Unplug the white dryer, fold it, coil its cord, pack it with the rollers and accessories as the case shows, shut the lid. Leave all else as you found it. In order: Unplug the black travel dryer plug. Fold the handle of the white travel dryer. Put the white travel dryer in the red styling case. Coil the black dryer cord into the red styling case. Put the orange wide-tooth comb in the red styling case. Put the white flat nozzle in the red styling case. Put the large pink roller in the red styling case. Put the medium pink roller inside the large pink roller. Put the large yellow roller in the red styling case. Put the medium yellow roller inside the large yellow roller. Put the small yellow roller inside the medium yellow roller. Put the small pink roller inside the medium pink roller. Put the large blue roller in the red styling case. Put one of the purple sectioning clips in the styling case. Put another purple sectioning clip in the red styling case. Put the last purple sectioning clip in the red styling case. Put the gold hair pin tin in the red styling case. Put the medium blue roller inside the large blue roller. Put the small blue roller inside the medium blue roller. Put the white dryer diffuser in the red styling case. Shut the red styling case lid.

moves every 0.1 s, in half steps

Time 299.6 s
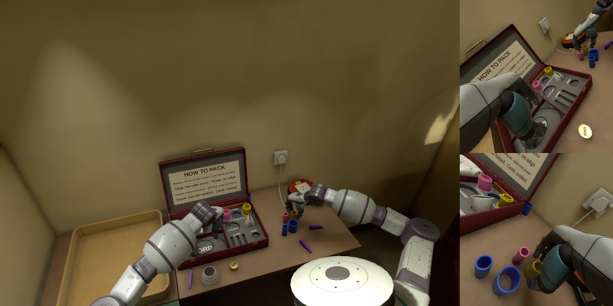C535 R585796522501600499449501586045t522525653i530590654m506591655e695745439 L481757462500600499485499401047t521476654i530409655m506408654e405720348

hold
hold
hold
Rt500504500i500497500m500496500
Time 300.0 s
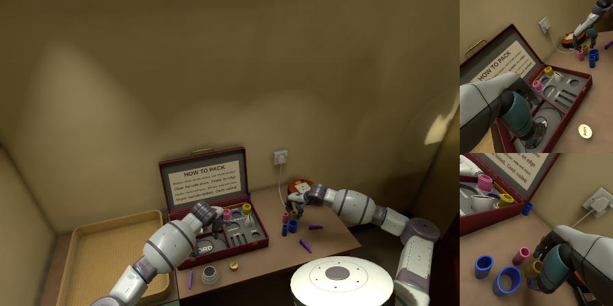C535 R585796522501600499449501586045t522525653i530590654m506591655e695745439 L480758462500600499485499401047t521476654i530409655m506408654e405720348

Rt500505500i500496500m500495500
Ri500496500m500494500
Rt499504500i500496500m500494500
Rt499504500i500496500m500494500
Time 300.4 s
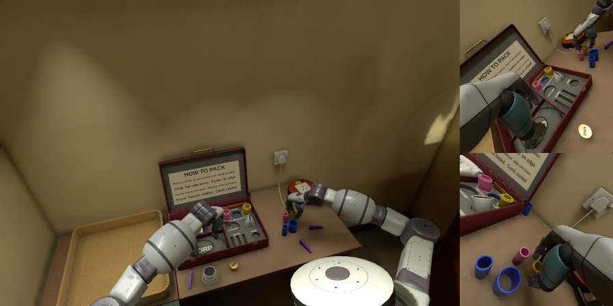C535 R585796522501600499449501586034t522530653i530585654m506584655e695745439 L480758462500600499485499401047t521476654i530409655m506408654e405720348

Rt500504500i500496500m500494500
Rt500505500i500496500m500494500
Rt500505500i500496500m500494500
Rt500505500i500496500m500494500
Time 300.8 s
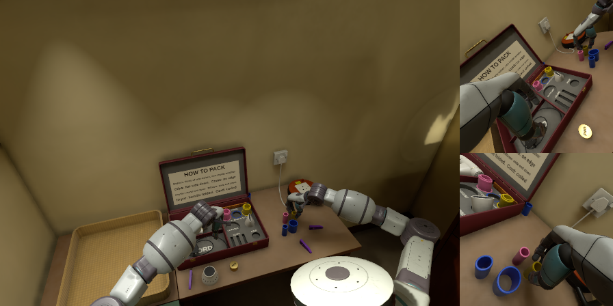C535 R585796522501600499449501586024t522535654i530580654m506578655e695745439 L481758462500600499485499401047t521476654i530409655m506408654e405720348

Rt500499499i500496500m500499499
Ri500496500
Rt500499500i500496500
Ri500496500
